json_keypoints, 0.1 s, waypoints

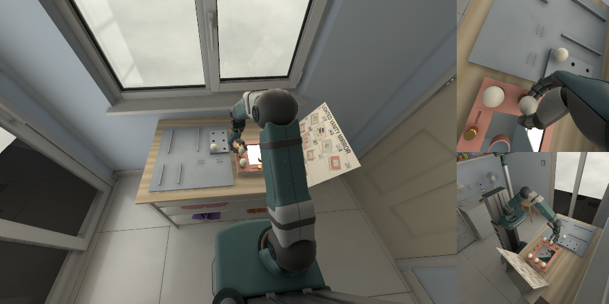R 555 44 847, -26 -54 -80, 34 72 -60, 45, tips 15 17 125, 24 77 125, 6 77 126. Base. Head -5 52. Camera 15 166 1528, 61 -6 -79, -9 -100 0
{"arm": {"points": [586.1, 109.0, 943.0, 544.0, 20.2, 866.8, 565.9, 67.0, 827.8], "thumb": [15.4, 17.1, 124.6], "index": [23.9, 76.8, 125.4], "middle": [6.4, 76.7, 125.8]}, "base": [0.0, 0.0, 0.000], "head": [-0.090, 0.906]}

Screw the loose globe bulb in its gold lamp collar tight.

{"arm": {"points": [524.6, 111.2, 943.1, 560.5, 19.9, 866.8, 541.5, 68.0, 827.8], "thumb": [15.2, 16.6, 124.6], "index": [23.9, 76.6, 125.4], "middle": [6.4, 77.4, 125.8]}, "head": [-0.093, 0.906]}
